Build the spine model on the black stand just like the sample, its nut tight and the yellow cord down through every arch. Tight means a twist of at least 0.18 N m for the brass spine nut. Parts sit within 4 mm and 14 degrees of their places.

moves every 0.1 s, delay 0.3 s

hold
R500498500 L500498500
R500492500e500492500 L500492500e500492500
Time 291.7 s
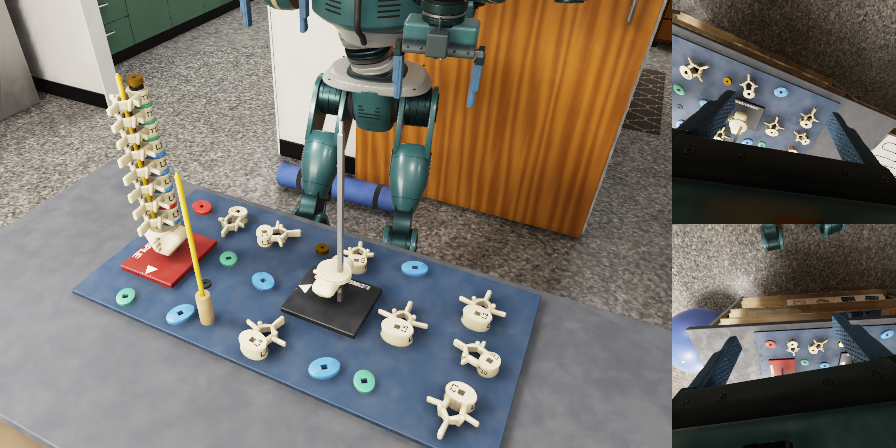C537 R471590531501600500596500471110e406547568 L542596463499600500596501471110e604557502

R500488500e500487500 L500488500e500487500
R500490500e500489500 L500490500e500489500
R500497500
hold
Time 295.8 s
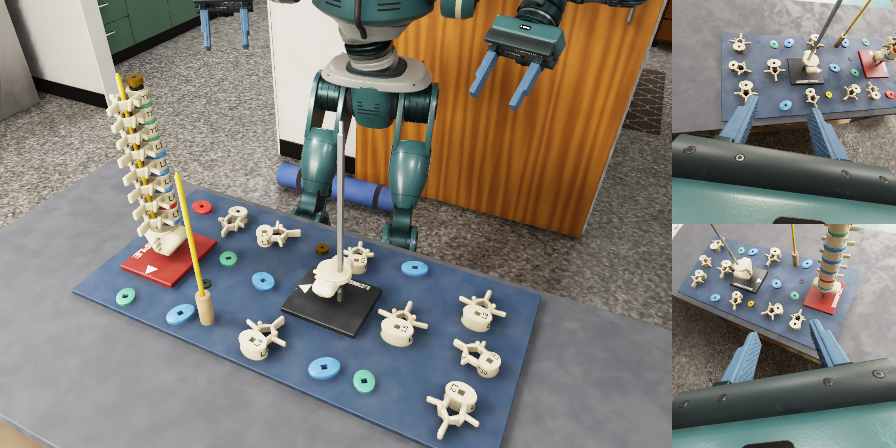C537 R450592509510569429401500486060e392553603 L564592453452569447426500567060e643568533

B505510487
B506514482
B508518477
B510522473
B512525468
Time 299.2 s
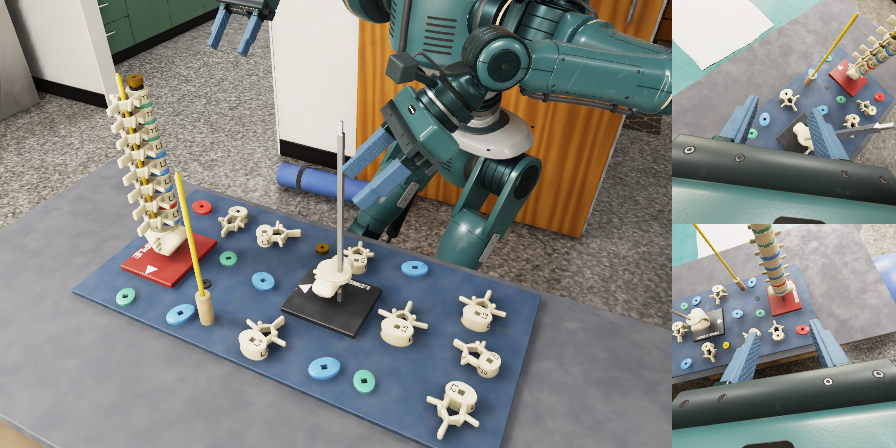C537 R450592505464569437413500549060e461553614 L506592391429570487482500598060e618568406

R492523491500485500500 L491541493
R491526489500482500488 L491547493
R491527489500482500500 L492549493
R491527489500482500500 L492549493
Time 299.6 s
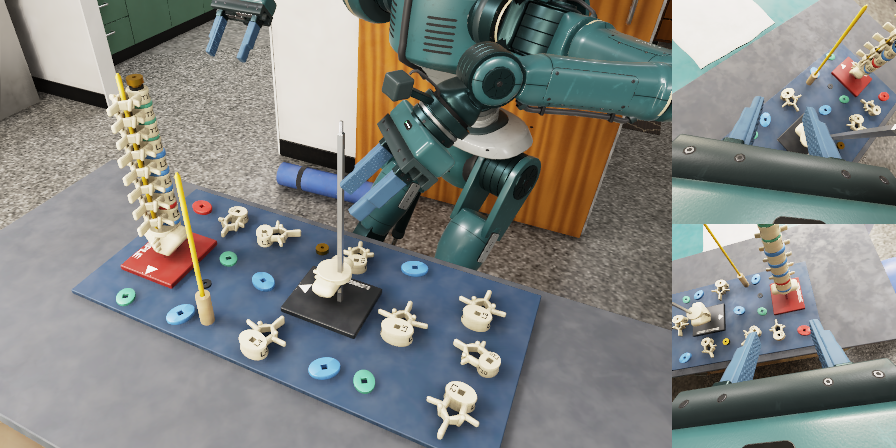C537 R449596503470569435409500542060e461555615 L505598390429570487482500598048e617569406

R491527490500481500500 L492549493
R491527490500481500500 L492549494500499500500e484507494
R491527490500481500500 L492549495e481506494
R491526490500481501500 L493549496500499500500
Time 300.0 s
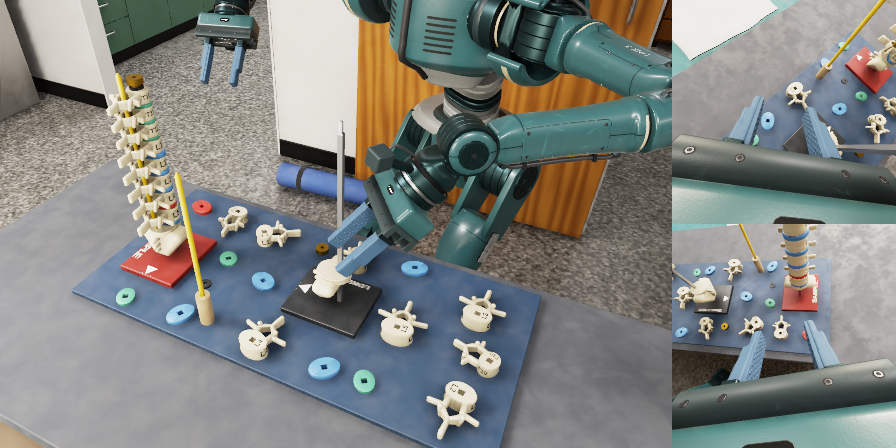C537 R445607499489569429401500516048e458559612 L501619387429570487482500598048e613572404

R492527491500481501500 L494550495500498500500
R492526491500482500500 L494547496500497501500
R491527491500482500500 L495540497500497501500
R491527491499481501500 L496531497500497500500
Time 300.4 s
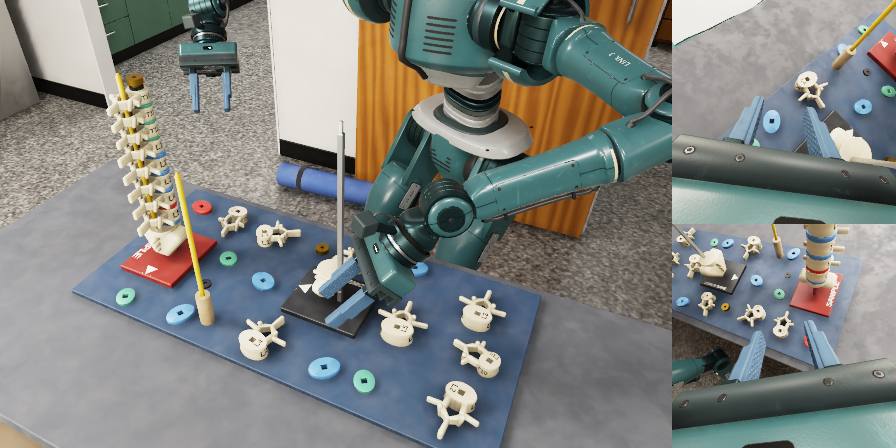C537 R440621494511570429401500485048e452566603 L497644384430570486480500598048e603578402

R491527492499481501500 L498517498
R490527492500482500500
R490527492500482500500
R491526492500482501500
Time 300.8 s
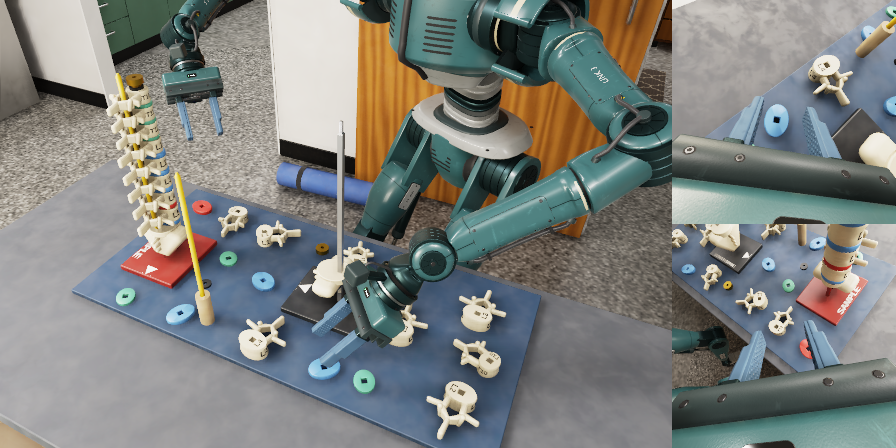C537 R437631490528569434408500461048e448573594 L495659382430569483477500597048e598584401

R492522493500485501500
R493517495500489500500
R496509498500494500500
hold
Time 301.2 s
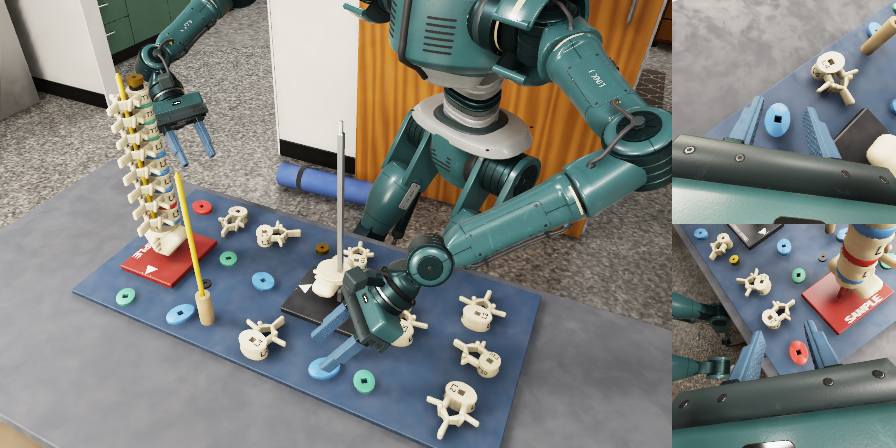C537 R432644486547569445424500435048e445584575 L495660382430569483476500597048e597585401

R500500500
hold
L500503499
L500513499
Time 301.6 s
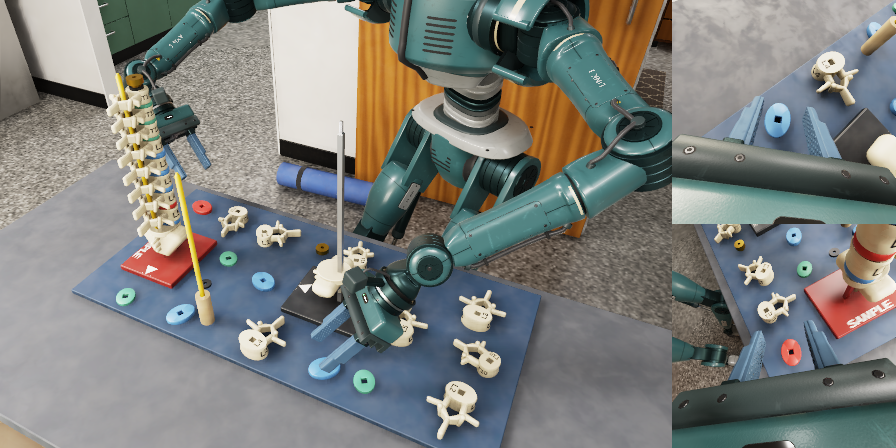C537 R431647486551569449429500429048e445586571 L495660382430569483476500597048e597585401

L500523499500499500500
L500522499e492511501
Re499496498 L501515499
L500506500
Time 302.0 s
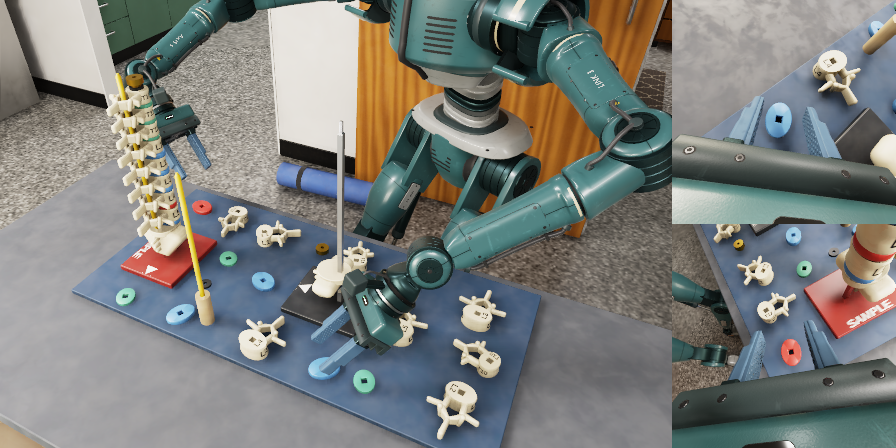C537 R431647485551569449429500429048e445586571 L495662382430569483476500597048e596586402

hold
hold
L501503499
L502502499500500499477
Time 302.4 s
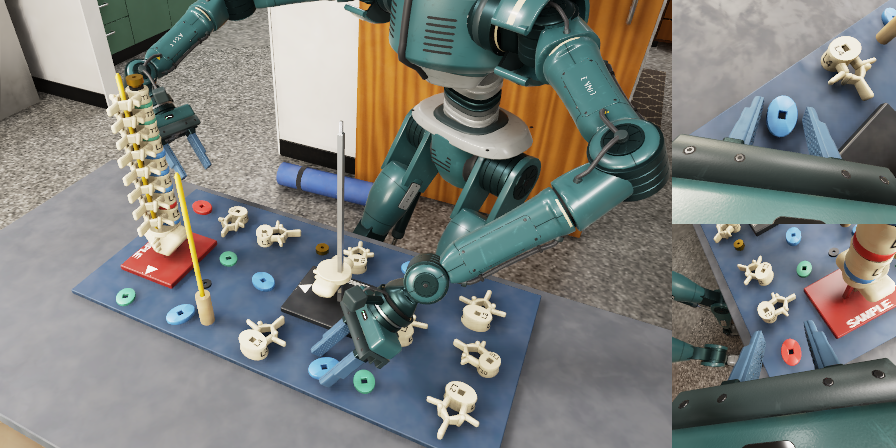C537 R431647486551569449429500430048e445584571 L494668381430569482475500597048e594589402

L501501500
hold
hold
hold
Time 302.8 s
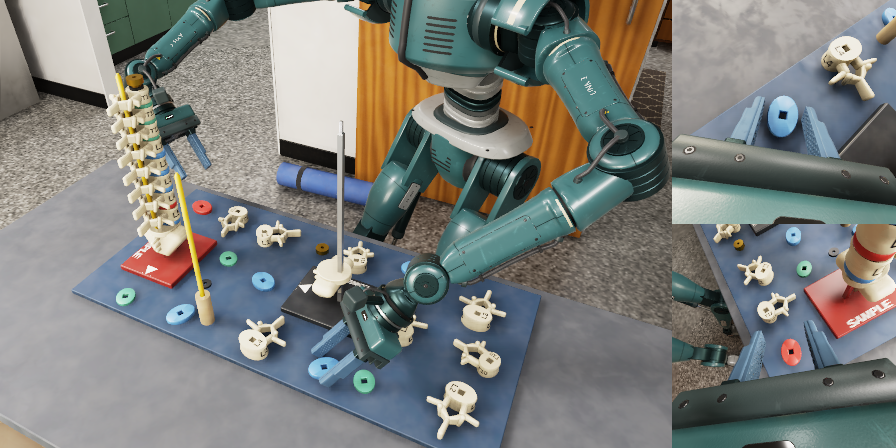C537 R431647485551569449429500430048e445584571 L495668381430569482475500597037e594589402

hold
L501499499
L501486499
L501469500500498500500
L504456502500496500500
L508449504500493500500
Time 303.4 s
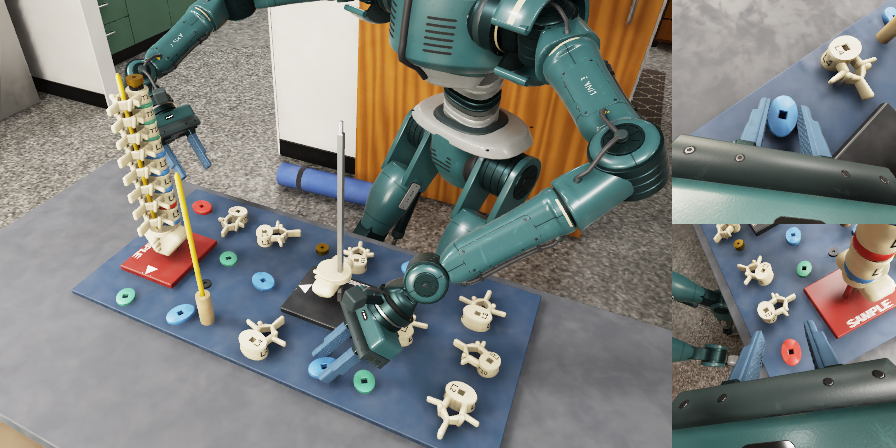C537 R431647486551569449429500430048e445584571 L495668381430569482475500597034e594589402

L510447506500492500500e525483503
L511448507500491500500e521482503
L512449509500491500500
L514450511500491500500
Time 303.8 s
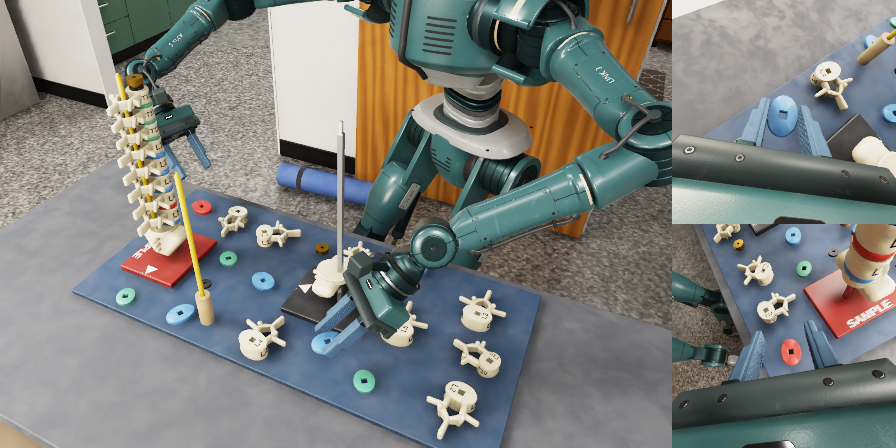C537 R431647485551569449429500430048e445584571 L497648383432569477468500595034e605581402

L515450514500492500500
L516451516500492500500
L517453519500491500500
L517454523501491500500
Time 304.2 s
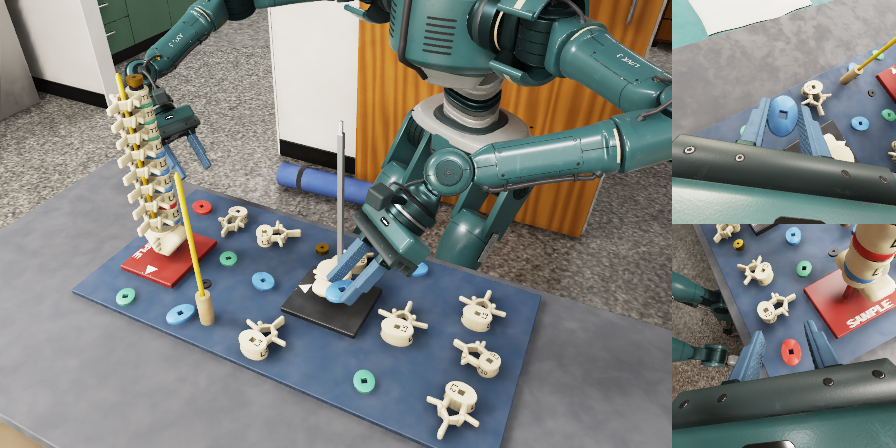C537 R431647485551569449429500430048e445584571 L503626387435569468455500590034e614575404

L517457526500491500500
L517459529500490499500
L515461533500489499500
L511464536501489500500e477481494
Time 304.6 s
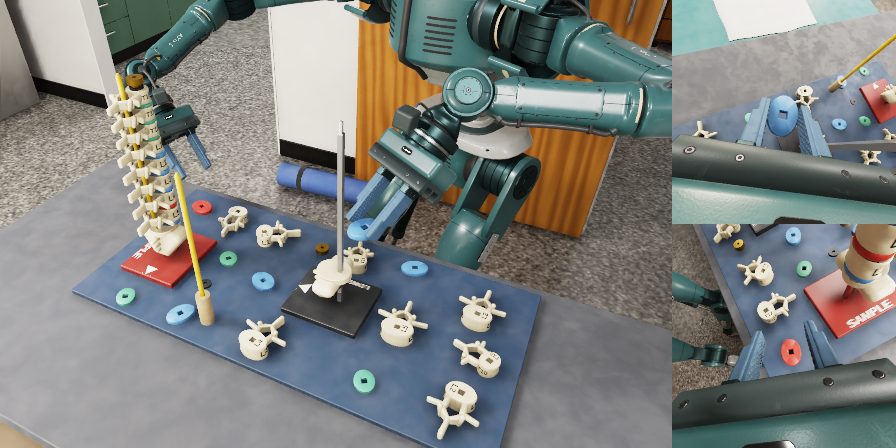C537 R431647485551569449429500430048e445584571 L511605396440569460444500583034e618572406

L505467539501487500500e460473492
L497470540500484500500e443466491
L486475536500482499500e428461497
L477480529500481499500e428455507
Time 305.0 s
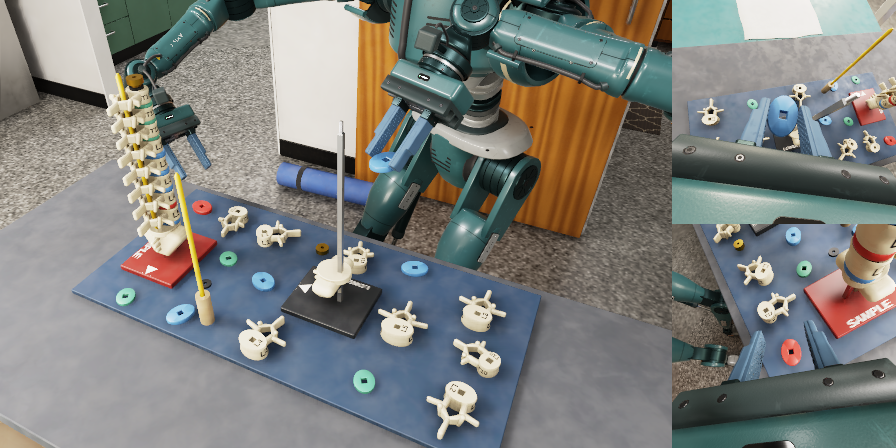C537 R431647485551569449429500430048e445584571 L518589411447569451431500573034e608564403

L474486520500483500500e443456516
L476489512500487500500e462463518
L486494505500493500500e481479512
hold
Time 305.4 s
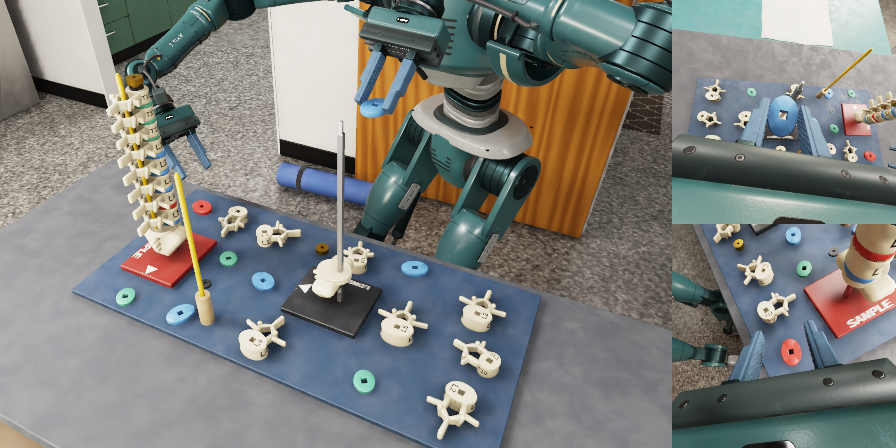C537 R431647485551569449429500430048e445584571 L511579425463569438415500552034e580546406

R500500500 L500500500
hold
L499500498
L496501487e510498498
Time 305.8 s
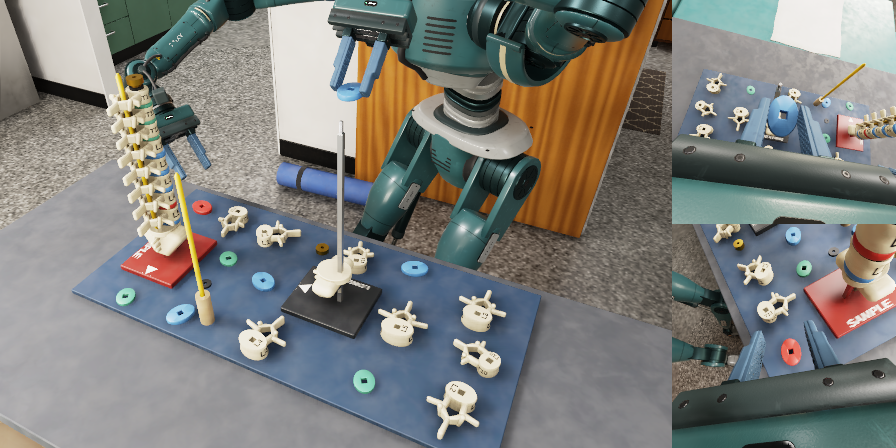C537 R431647485551569449429500430048e445585571 L506577427469569435410500544034e575541409

L494503476500501500500e516498498
L493503472
L494504476500501500500
L496506486
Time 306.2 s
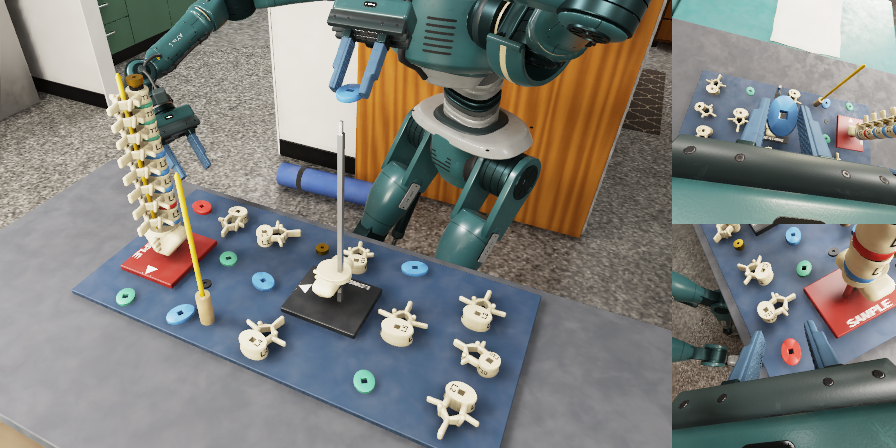C537 R431647486551569449429500430048e445584571 L505577423468569435410500544034e579540409

L498509495
L500513500
L500518501
L500524501
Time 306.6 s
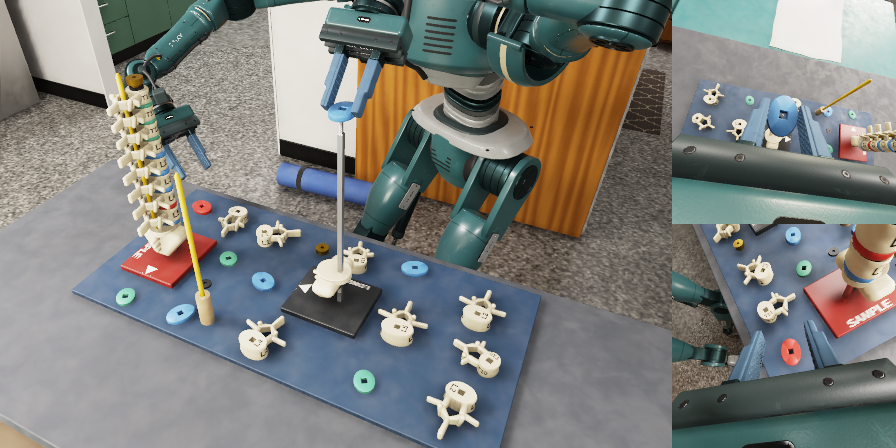C537 R431647486551569449429500430048e445584571 L503579415468570436411500545034e581543407

L500530500
L501541500
L501548501e492518495
L501552501e491519495
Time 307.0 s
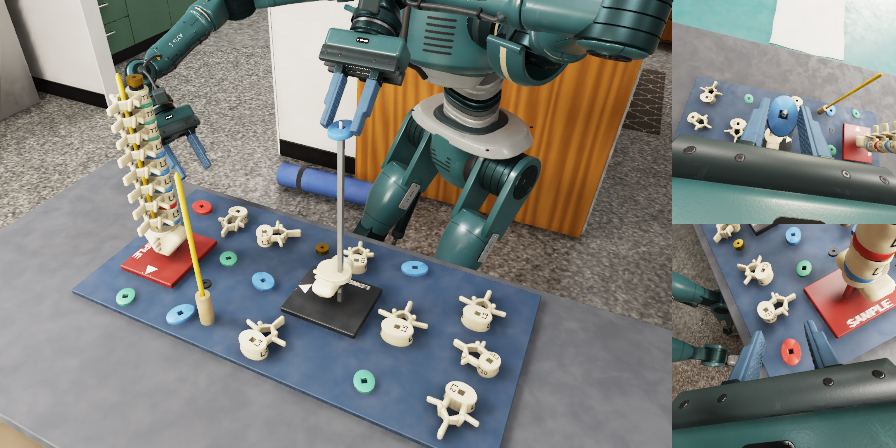C537 R431647486551569449429500430048e445584571 L503588415468569435411500545034e580548405

L501552501501501500500e491521496
L500552501e492526495
L500552501e490530496
L500552501e488529498
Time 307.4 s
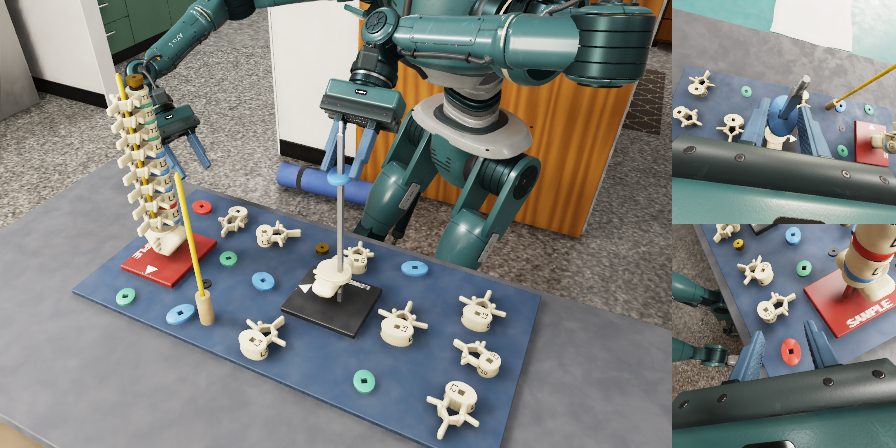C537 R431647486551569449429500430048e445584571 L502609415468569435411500545034e576556403

L501551501e488526500
L501548501e488523501
L500543501
L500531501
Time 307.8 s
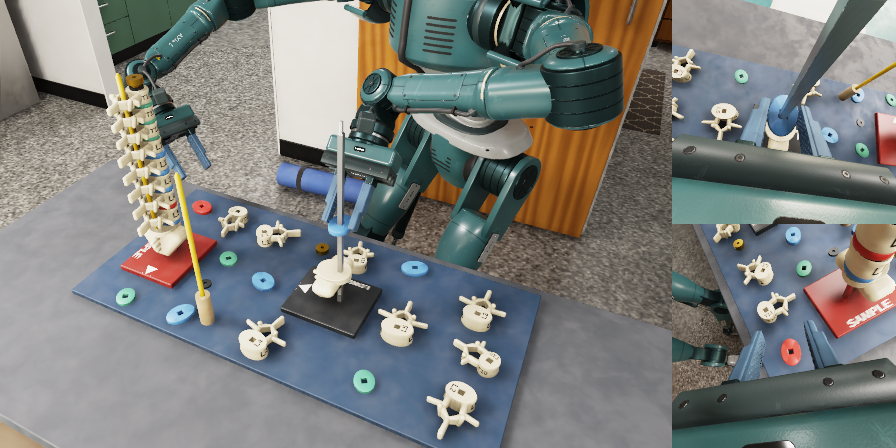C537 R431647485551569449429500430048e445585571 L502631415467569436411500545034e571569403

L501519501
L500508500
L500502501
hold
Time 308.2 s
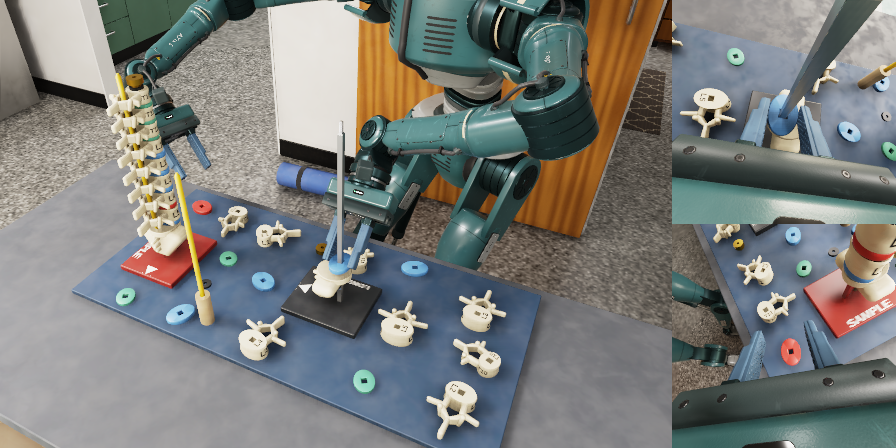C537 R431647486551569449429500430048e445584571 L502648415467569435411500545034e567576403

hold
L500501501501500500510
L500501501501500500508
hold
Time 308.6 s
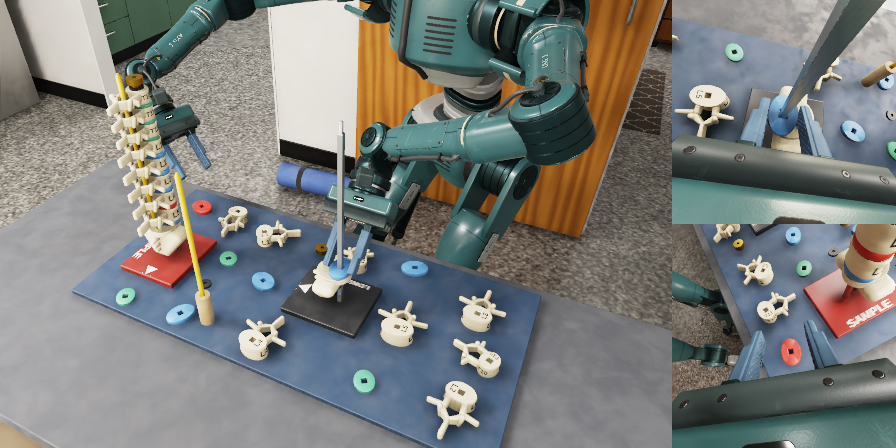C537 R431647486551569449429500430048e445584571 L502649415467569436411500545034e567577403

L500501500500500499500
L503495504
L508485513
L510475520500502500500
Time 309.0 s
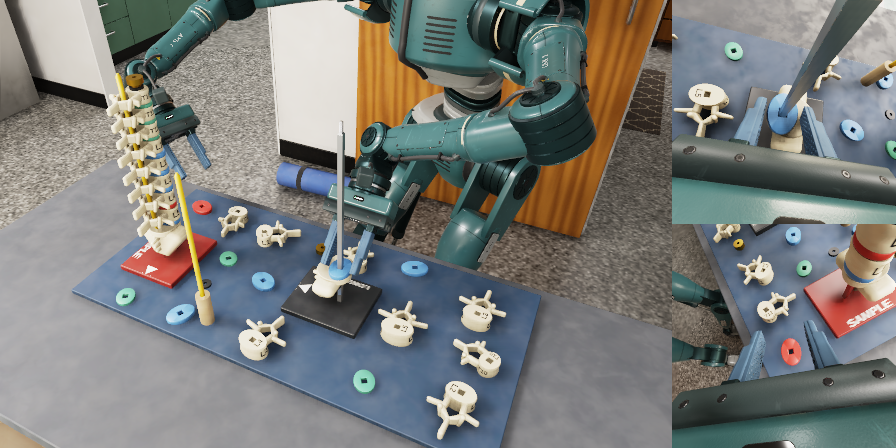C537 R431647486551569449429500430048e445584571 L502649415467569436411500545042e567577403

L512473522500504500500e502486500
L509478516500509500500
L505487507500514500500
L503494500500517500500
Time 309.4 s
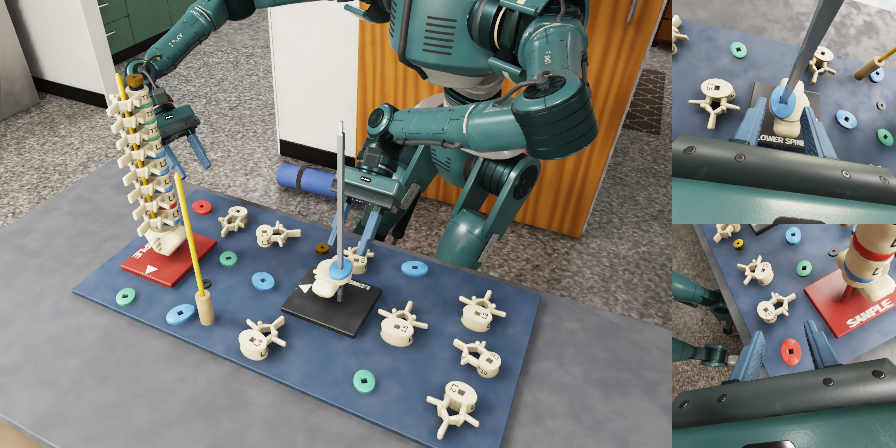C537 R431647486551569449429500430048e445584571 L506641422466570437412500548042e568575403

L502497497500518500500
L502497497500519500500
L503497497500518500500
L503498496500518500503e547507500
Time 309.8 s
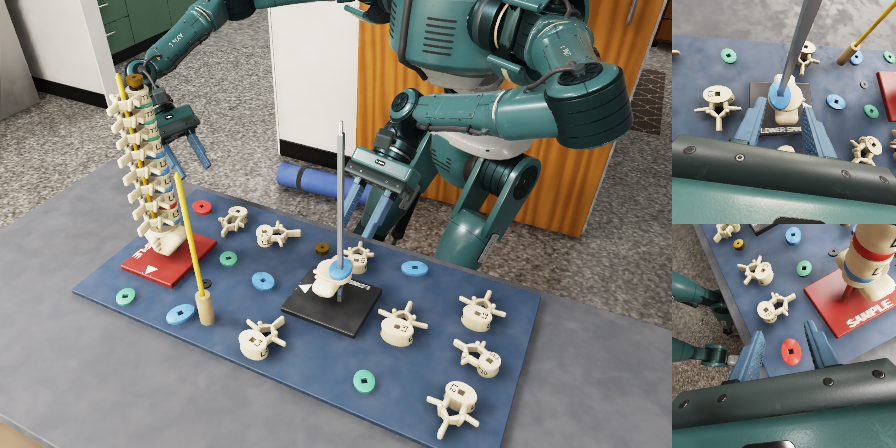C537 R431647486551569449429500430048e445585571 L508636424451570447426500568042e580570401

L502498494500518500500e548511503
L504500492500518500500e549510506
L504501491500519500500e545508509
L504503489500519500500
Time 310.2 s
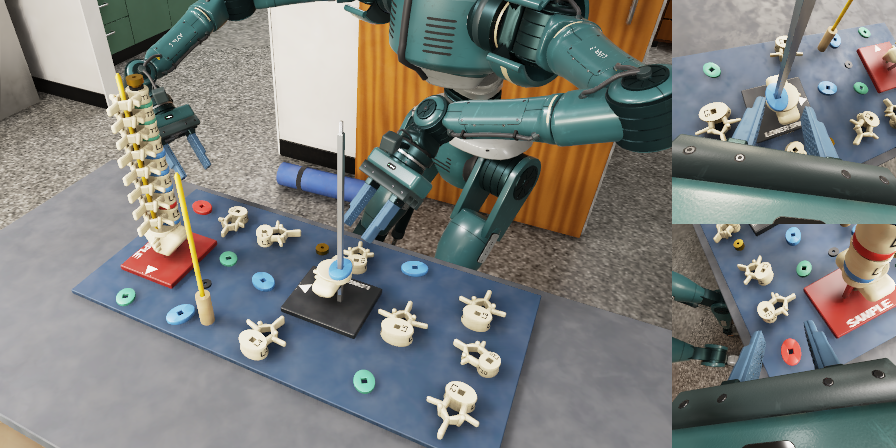C537 R431647486551569449429500430048e445585571 L509635422439570462448500585045e599572401

L505504487500518500500
L506506484500518500500
L506508481500519500500
L506509480500518500500
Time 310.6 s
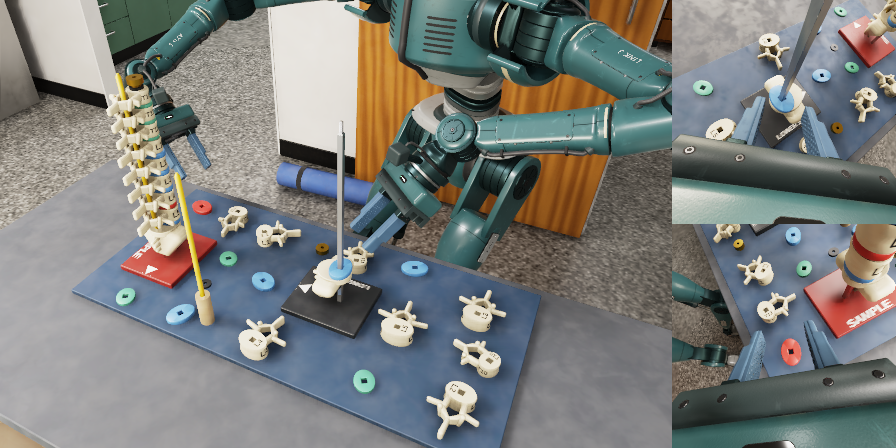C537 R431647486551569449429500430048e445584571 L511636418432570478470500595045e613574404

L506510480500515500500
L506512480500513500500
Re500500499 L506514479500512500500e500505500
L507517479500512500500e498506500
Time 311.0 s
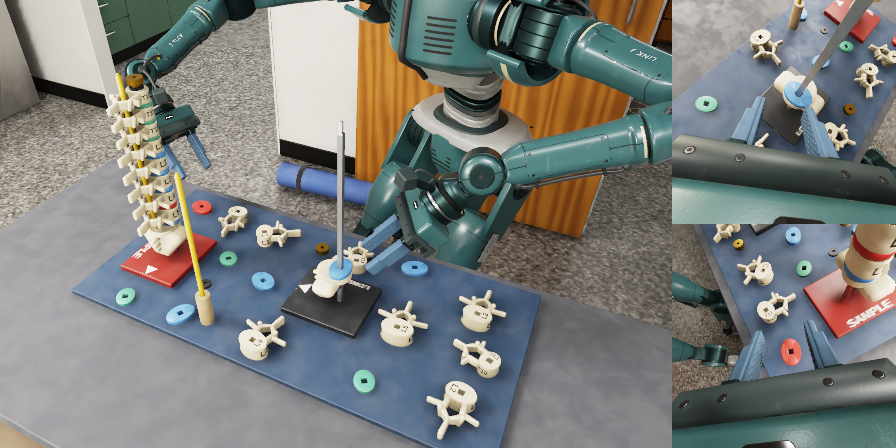C537 R431647486551569449429500430048e445584571 L514639410429570497496500600045e622574408

L509519480500512500500e496506499
L510520483499514500500e493507498
L515524489500517500500e492509498
L516522497500517501500
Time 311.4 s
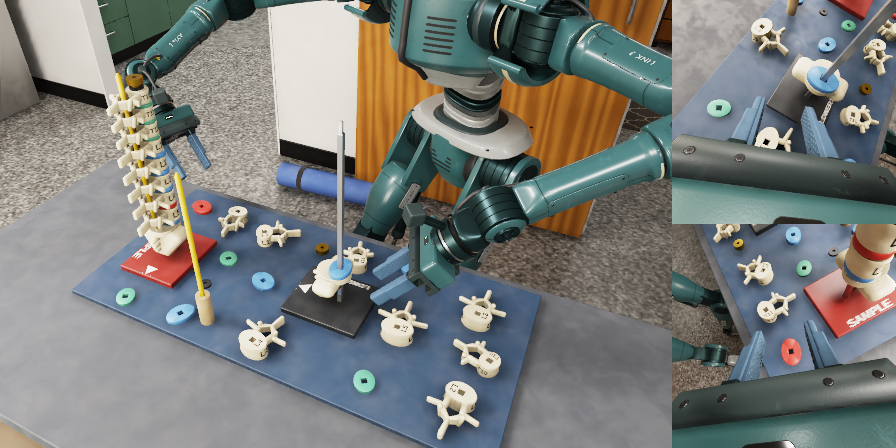C537 R431647486551569449429500430048e445584571 L517646401429570510514499599045e622576408

L513516506500514501500
L508508509500510500500
L504503505
hold
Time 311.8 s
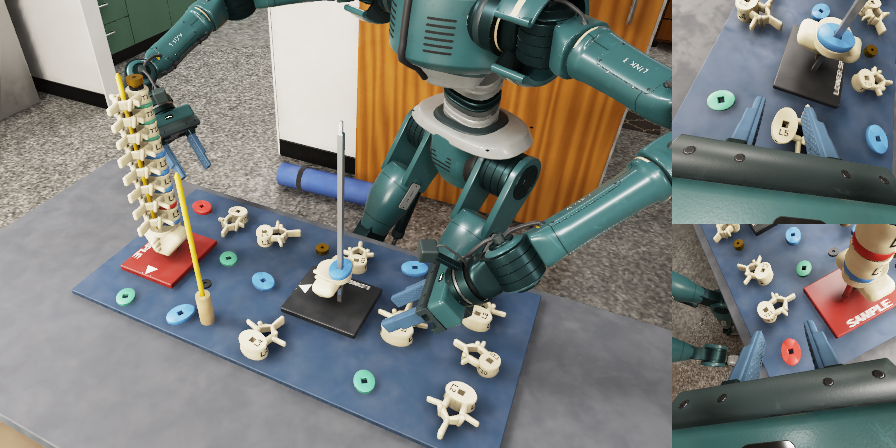C537 R431647486551569449429500430048e445584571 L523656398433569528538500592045e619580407

hold
hold
L499510500500501500500
L499520499500502500500
L499519499
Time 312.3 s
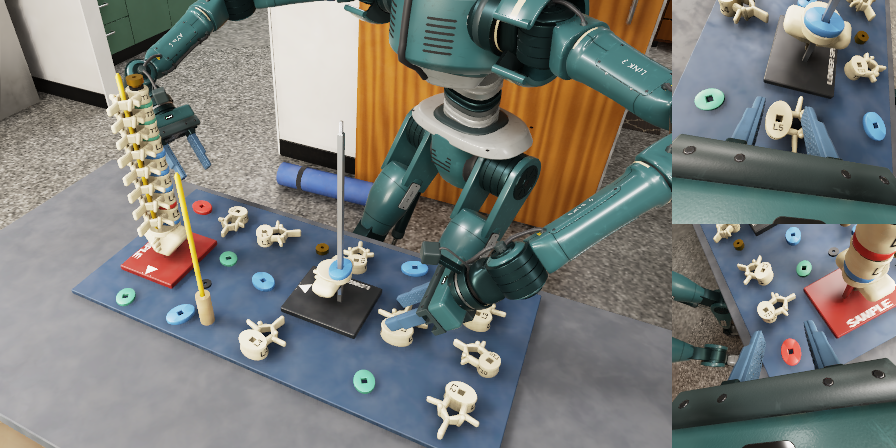C537 R431647486551569449429500430048e445584571 L524657399435569530542500591045e619580407

L500512500
L500506500
hold
L500500500
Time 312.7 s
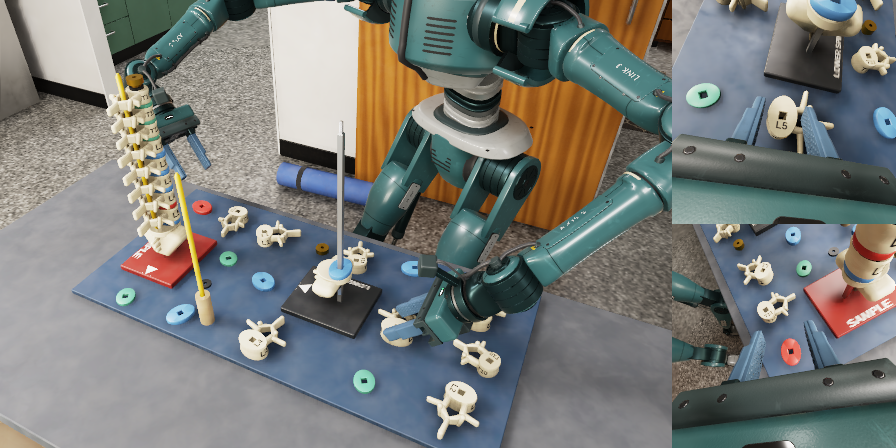C537 R431647485551569449429500430048e445584571 L524663399435569531543500590045e616582406

hold
L500500500500500500482
hold
hold
hold
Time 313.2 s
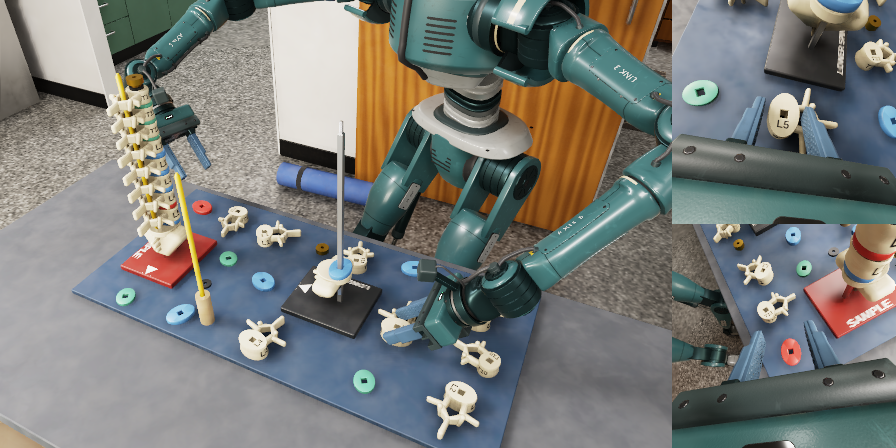C537 R431647486551569449429500430048e445584571 L524664399435569531543500590045e615583405

L500497500
L500484499
L498470497500499500500
L493460488500495500500
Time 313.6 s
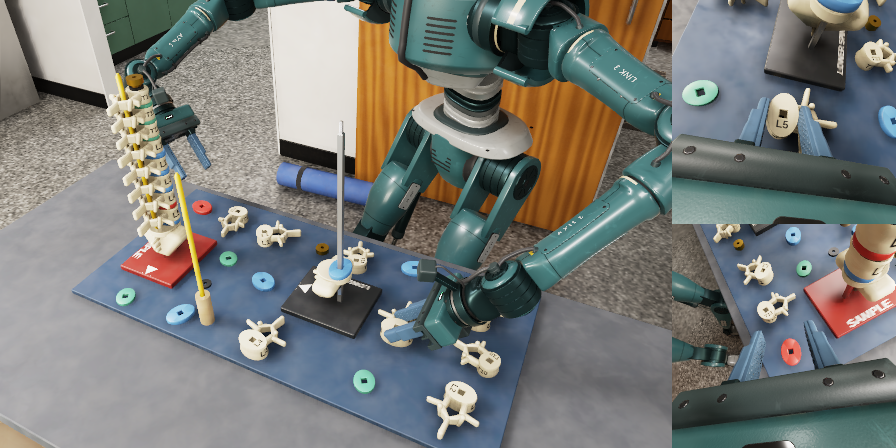C537 R431647486551569449429500430048e445584571 L524664399435569531543500590035e615583405

L488457480500492500500
L486454476500490500500
L486453476500489500500
L487452478500489500500
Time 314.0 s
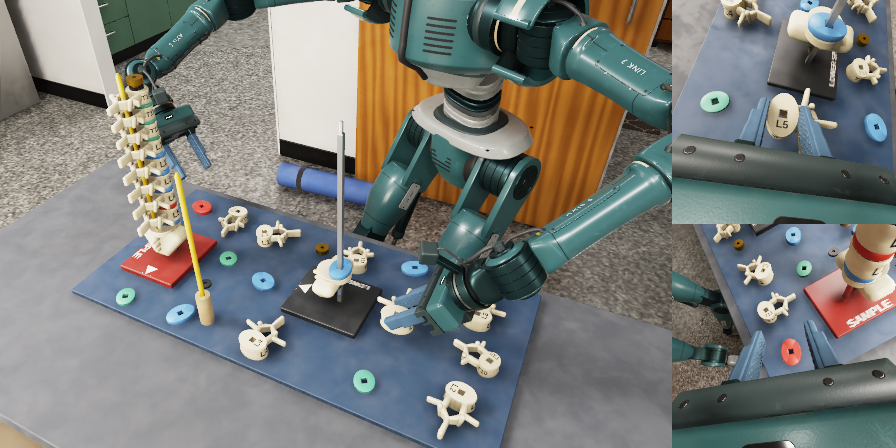C537 R431647486551569449429500430048e445584571 L522650395434569528539500592035e620578407

L488450481500488500500
L490449484500488500500
L491448488500488500500
L492448492500488500500
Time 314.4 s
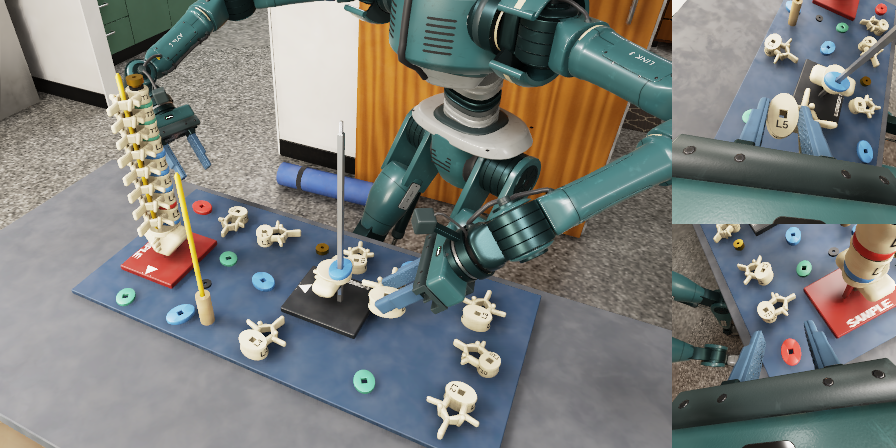C537 R431647486551569449429500430048e445584571 L517633387431570519526500597035e620576407

L494447496499488501500
L496447501500488501500e500490501
L497447504500487500500e498488500
L498448510500487500500
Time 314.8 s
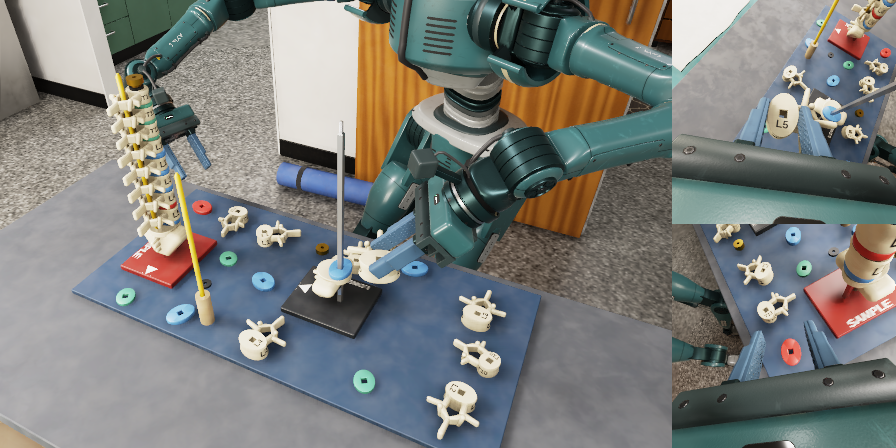C537 R431647486551569449429500430048e445584571 L513607381428570504506500600035e621572407

L499450515500486500500
L500452520500485500500
L501455525500484500500
L501461530500483500500
